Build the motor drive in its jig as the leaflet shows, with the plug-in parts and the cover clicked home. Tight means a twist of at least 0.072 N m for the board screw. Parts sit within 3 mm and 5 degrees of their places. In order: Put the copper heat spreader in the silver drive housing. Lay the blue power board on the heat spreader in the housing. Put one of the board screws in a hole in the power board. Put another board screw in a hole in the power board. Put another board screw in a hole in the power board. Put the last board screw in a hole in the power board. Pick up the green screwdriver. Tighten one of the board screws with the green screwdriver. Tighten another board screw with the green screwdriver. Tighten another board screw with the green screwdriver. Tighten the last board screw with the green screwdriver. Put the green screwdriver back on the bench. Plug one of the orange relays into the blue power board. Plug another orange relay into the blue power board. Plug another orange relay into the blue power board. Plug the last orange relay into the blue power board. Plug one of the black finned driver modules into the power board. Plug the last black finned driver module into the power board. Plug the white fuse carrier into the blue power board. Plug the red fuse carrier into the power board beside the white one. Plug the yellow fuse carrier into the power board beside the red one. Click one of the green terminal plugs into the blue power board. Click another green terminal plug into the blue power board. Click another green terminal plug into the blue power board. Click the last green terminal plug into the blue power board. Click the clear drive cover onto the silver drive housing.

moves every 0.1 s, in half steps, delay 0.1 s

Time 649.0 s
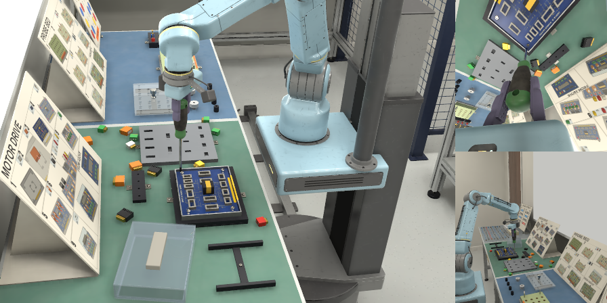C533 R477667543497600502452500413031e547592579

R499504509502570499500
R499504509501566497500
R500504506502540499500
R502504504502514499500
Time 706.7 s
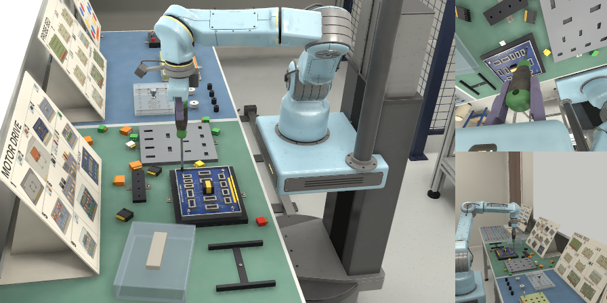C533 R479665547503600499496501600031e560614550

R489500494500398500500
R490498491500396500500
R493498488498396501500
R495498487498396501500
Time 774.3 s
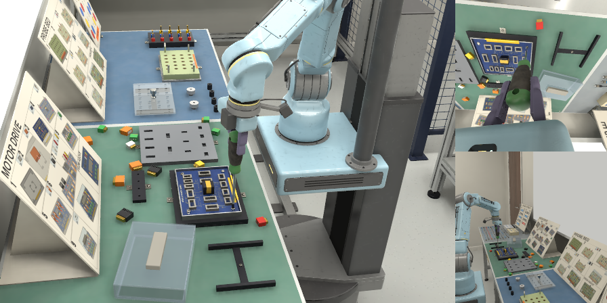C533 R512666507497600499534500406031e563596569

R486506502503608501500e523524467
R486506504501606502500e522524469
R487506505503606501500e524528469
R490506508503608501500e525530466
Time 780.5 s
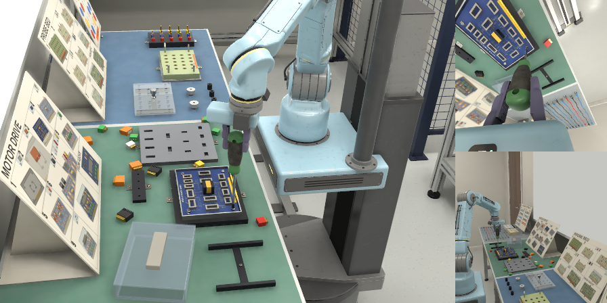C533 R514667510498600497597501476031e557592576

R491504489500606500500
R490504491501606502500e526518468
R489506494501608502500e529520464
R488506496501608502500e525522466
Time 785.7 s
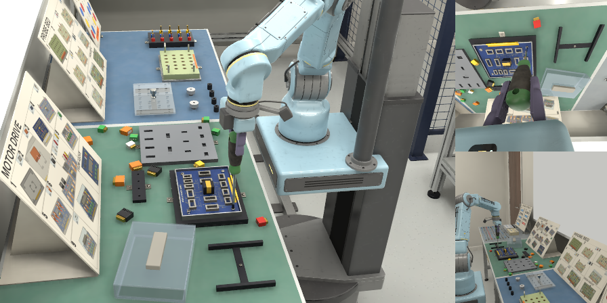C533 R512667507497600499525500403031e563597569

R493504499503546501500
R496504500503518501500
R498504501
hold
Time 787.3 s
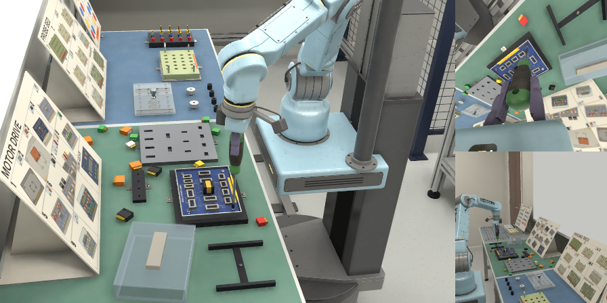C533 R510666507497600501477500403031e566599565

R503478501500446500500
R502486499500410500500
R494492500500396500500e476486521
R487498499500396500500e474492515
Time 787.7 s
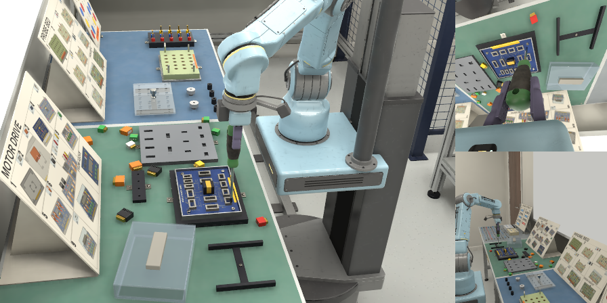C533 R510662507497600500526501403031e562597569

R481500501500396500500e467492516
R476500505500396500500e466494516
R476498505498398501500e466494516
R474498506498398501500e465496515
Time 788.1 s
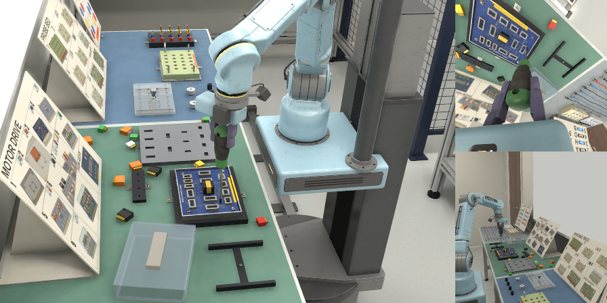C533 R506662507497600498587501450031e556595572

R473500507500402500500e466498512
R473500507500404500500e465502510
R470500506500406500500e464502508
R468500507500406500500e464504506
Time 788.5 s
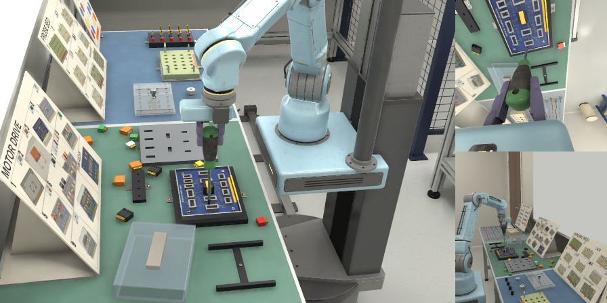C533 R500662509499600497597501522031e548595575

R466500506500404500500e463506505
R465500504500406500500
R464498502500406500500
R463500500499406498500
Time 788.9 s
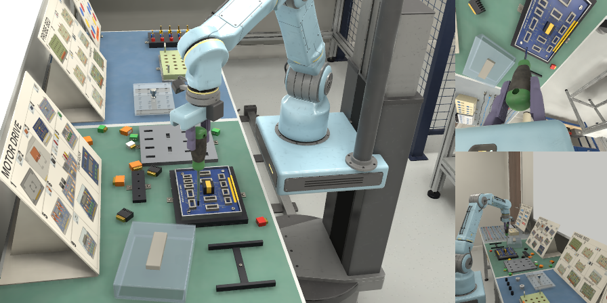C533 R492662510501600498559501581031e540596576

R465502499499404498500
R471504499498412501500
R482504499498428501500
R490504498500452500500
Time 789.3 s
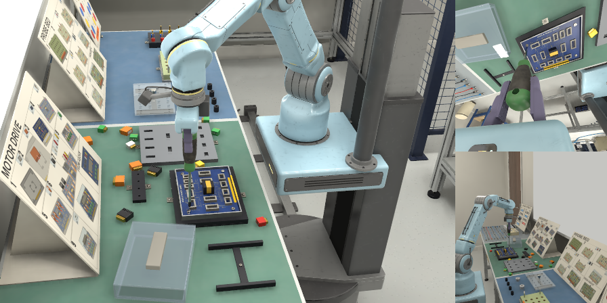C533 R486663510502600499501501600031e531599576

R496502500500478500500
R500500500500494500500
hold
hold
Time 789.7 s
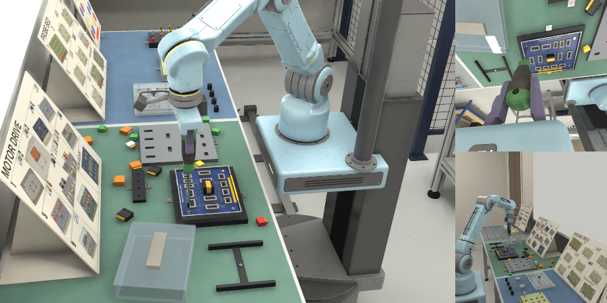C533 R484663510502600500479501598031e529600576

hold
R500502500
R500506500
R500508500
R500508500
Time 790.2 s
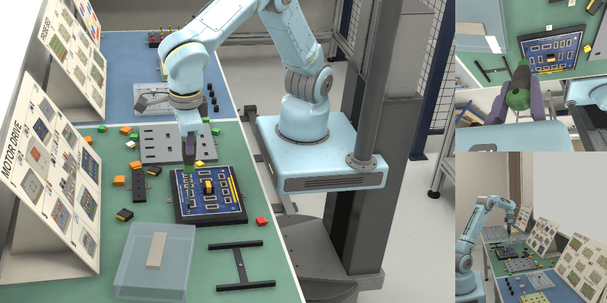C533 R485664510502600500479501598031e529600576

R500510500500498500500
R502510499500506500500e506502493
R506506500500542500500e517498493
R511506500500580500500
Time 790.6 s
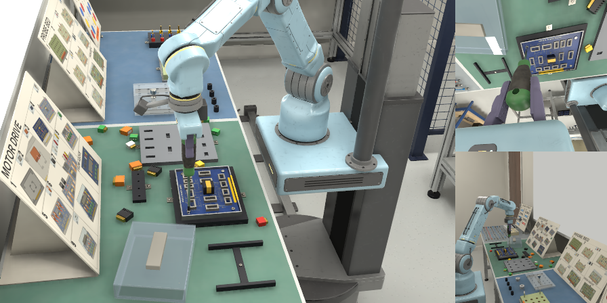C533 R485666510502600500485501599031e529601576

R512506497500600500500
R511504495500602500500
R510504494500600500500
R510504492498604501500e533498484
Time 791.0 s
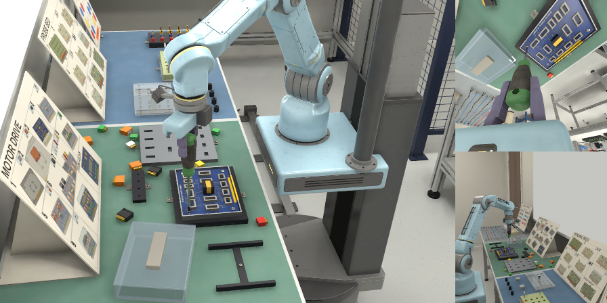C533 R487666509502600498546501589031e534600574

R509504490500602500500
R505504487500602500500
R504504488500606500500
R503504486500608500500
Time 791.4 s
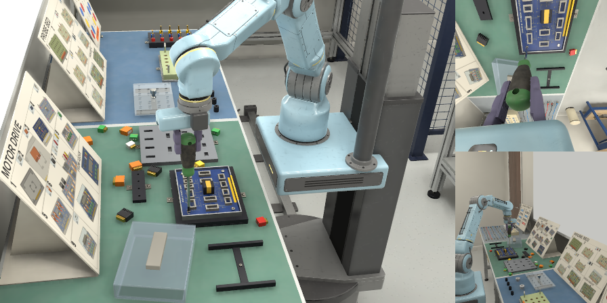C533 R489666507500600497598501521031e540600571

R498504486501606502500e526514470
R496504486500610500500e527518465
R493504488500612500500
R491504489500612500500
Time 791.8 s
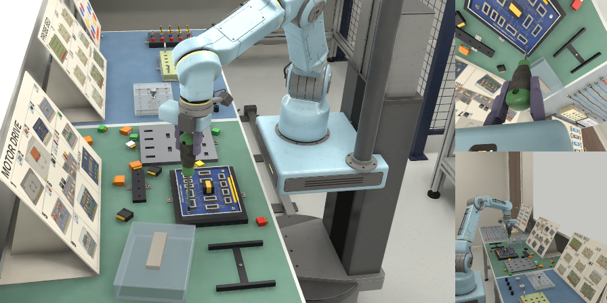C533 R489666505498600498588501452031e545603565

R490504491501610502500
R489506494501612502500
R486504497500614500500e515532463
R485504500500612500500
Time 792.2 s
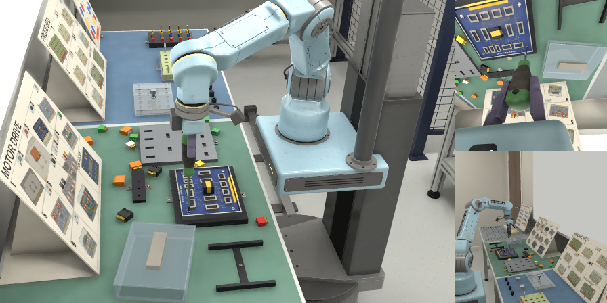C533 R486666503496600500512500401031e548607558

R486506502503612501500
R487504505502614499500
R489504509500612500500
R491504510501612502500e514532470
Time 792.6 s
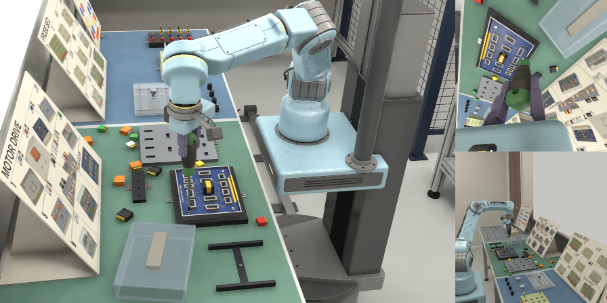C533 R483666503498600502434500425031e550614551

R494504511502612499500e515536468
R496504512502612499500
R499504513502612499500
R503504512502612499500
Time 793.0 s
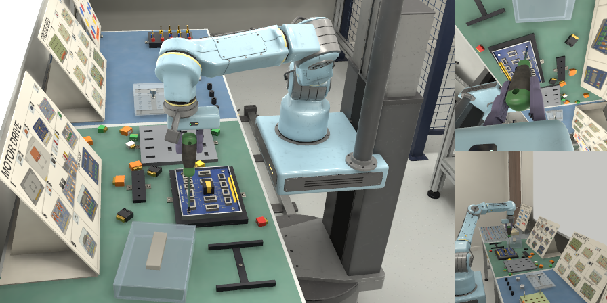C533 R482666506500600502401501489031e552620546

R505504511500600500500
R505504507500556500500
R503504501500518500500
R500504500
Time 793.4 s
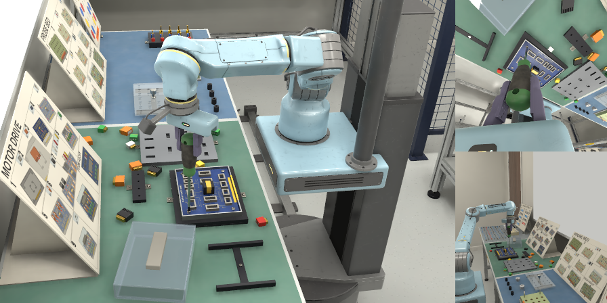C533 R483666508502600501415501553031e555625542

hold
R499502498502498499500
R499494498500492500500
R499486498500482500500
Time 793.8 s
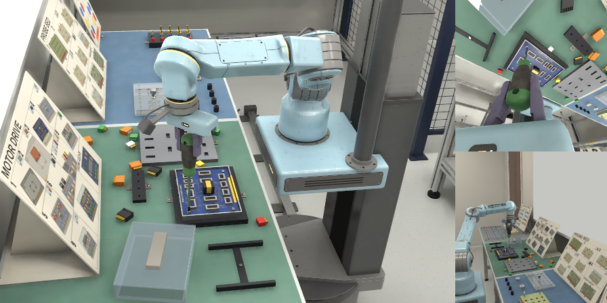C533 R483666508502600502415501553031e555626542

R498486496500468500500
R498494494500450500500
R499500492500424500500e491482515
R500500489500406500500e488478518
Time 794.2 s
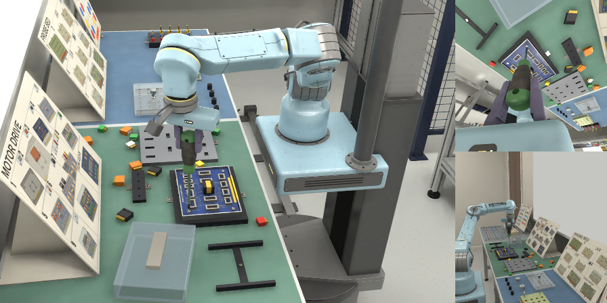C533 R482664507501600503403500524031e553622544

R501500487500398500500e487476521
R504498488500398500500e489474522
R507498491500396500500e490474524
R510498492500394500500e490472524
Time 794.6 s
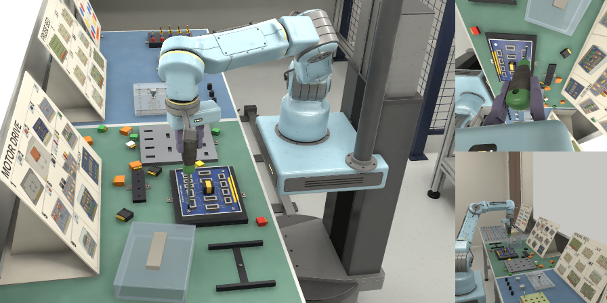C533 R483664504498600503414500449031e551617548

R510500492500396500500e491474525
R510500494500398500500e493474525
R512500497500396500500e494474526
R515498500500396500500e492474527
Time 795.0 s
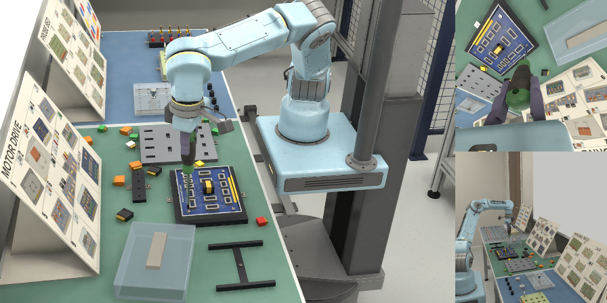C533 R485664503497600501476500403031e549612554

R513498501500396500500e490474528
R510498504500394500500e488474529
R509500507500396500500
R510500509500396500500
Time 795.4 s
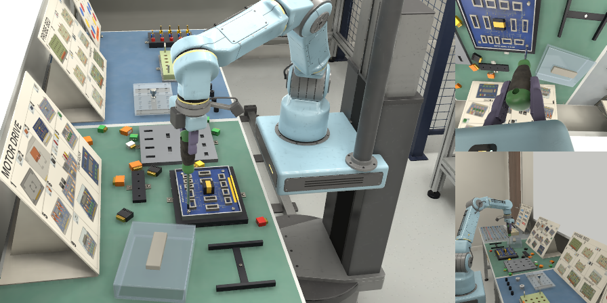C533 R487664503497600499553501415031e547606560

R508498510500398500500
R507498512500396500500
R503498512500396500500
R501500513498394501500e484488524
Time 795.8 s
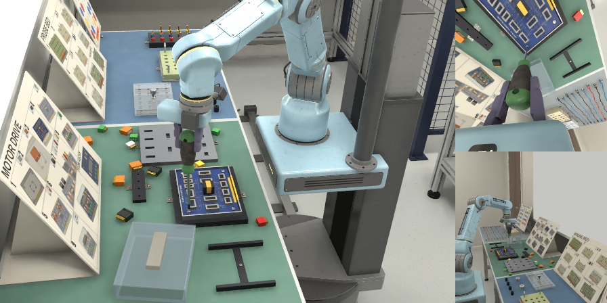C533 R489664505498600497595501468031e543601567

R496500512498396501500
R496500512500396500500
R492498512500396500500
R492500508500404500500
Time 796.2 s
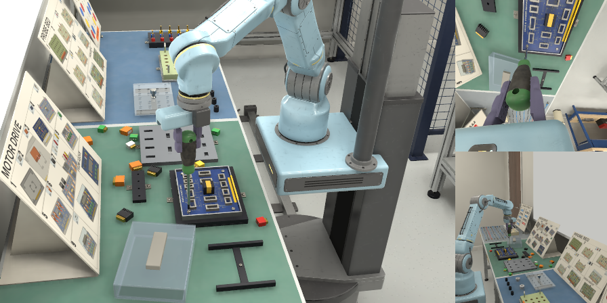C533 R488664508501600497584501555031e539599572

R493500505500424500500
R495500504500448500500
R497498503500472500500
hold
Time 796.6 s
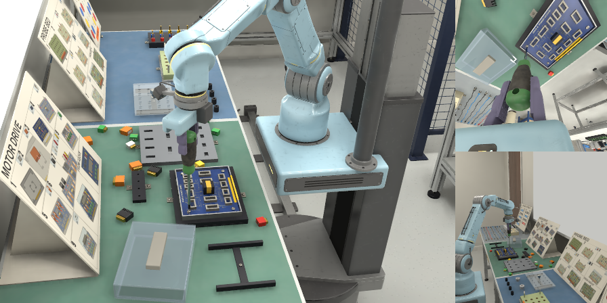C533 R487664509502600498546501589031e534599575

hold
R500502500
hold
R500504500
R500506500
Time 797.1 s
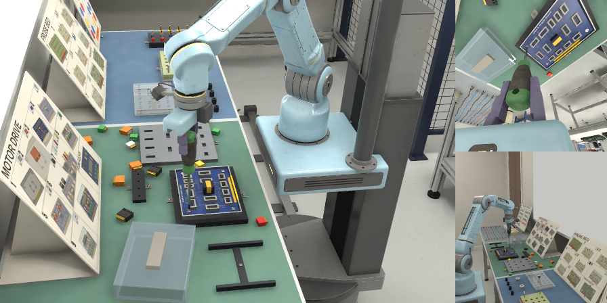C533 R487664509502600498545501589031e534599575

R500510500
R500510500500506500500
R503506497500544500500e516500491
R508504492500582500500
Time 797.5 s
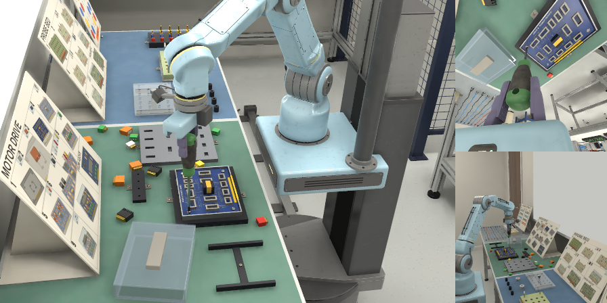C533 R487666509502600498547501588031e534599575

R509504490501602502500
R508504488500604500500
R504504488500604500500
R503504486500604500500e530510473
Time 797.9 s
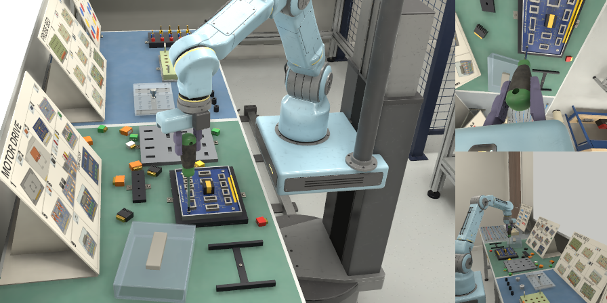C533 R488666508500600497588501547031e539600571

R501504487501608502500
R498504486501606502500
R495504487500608500500
R491504489500610500500
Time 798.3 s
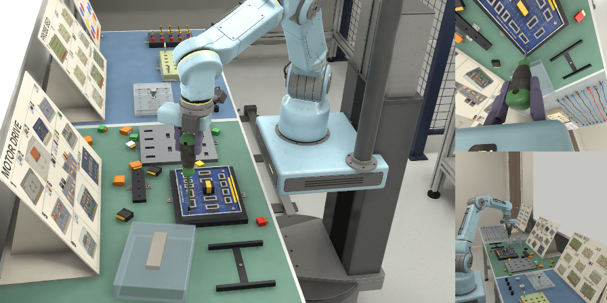C533 R489666505498600497595501469031e544602566

R490504491501610502500e520526464
R488504492501610502500e519528462
R487504495501610502500e516528465
R486504497500610500500e512528467
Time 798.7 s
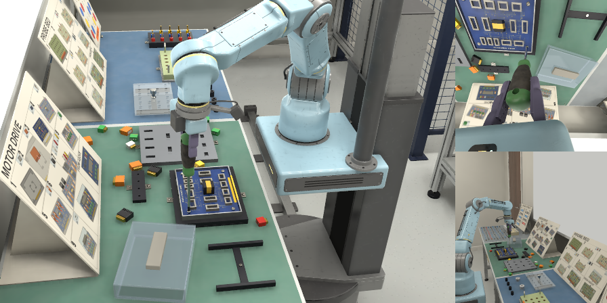C533 R487666503497600499543500409031e548607559

R486504502500612500500e510530468
R488506503501610502500
R490506506501610502500
R490506508502610499500
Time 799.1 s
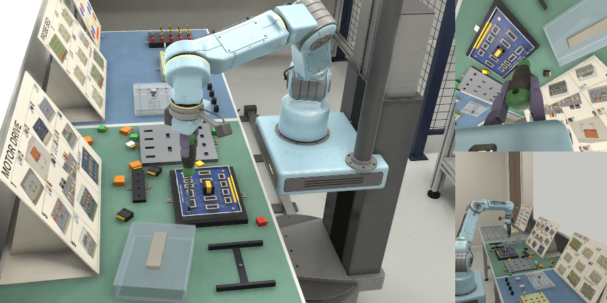C533 R484666503498600501453500412031e550613552

R491506510502610499500
R494506511502610499500e514534470
R498504512503610501500e517536469
R500504511503610501500e516536472
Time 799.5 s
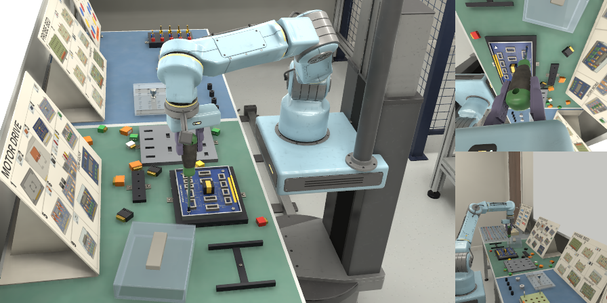C533 R482666505500600502403500475031e552619547

R501504508501576502500
R500504504500532500500
hold
hold
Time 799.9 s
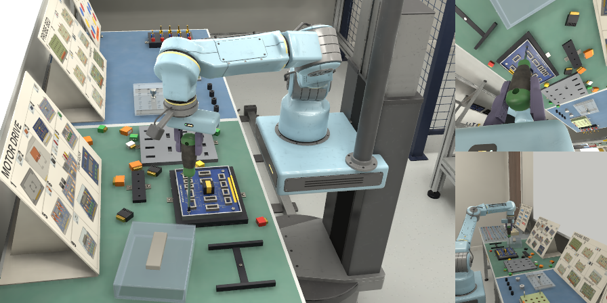C533 R482666507501600502404501530031e554623543

R502494499501494502500
R501486497501484502500
R498486496500470500500
R498496494499456498500
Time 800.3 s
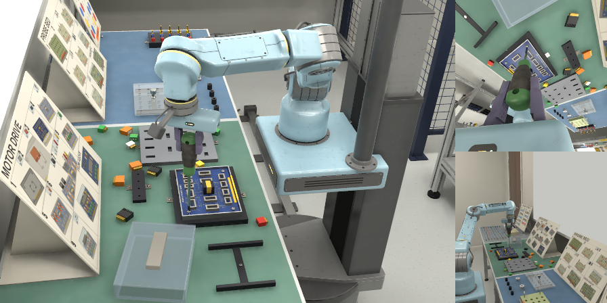C533 R482665507501600503404500526031e554622544

R501500491500432500500
R504498490500408500500
R504498490500396500500
R504500490500396500500e491478521
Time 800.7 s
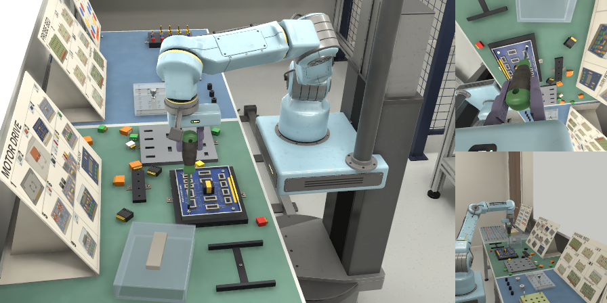C533 R483664505499600503403500474031e551618548

R509498490500396500500e495478519
R512498493500398500500e494476522
R511498495500398500500e493474525
R512500497500398500500e491476525
